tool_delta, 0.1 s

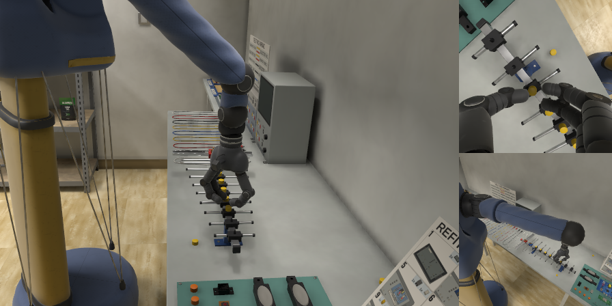R 24 563 1044, -1 100 -1, -84 0 54, 20, tips 0 -23 159, 15 20 160, -15 21 160. Base. Camera 676, 2 37 93, 100 -6 0

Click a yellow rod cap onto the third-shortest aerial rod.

R500511502500500500501t500499500i500500500m500500500
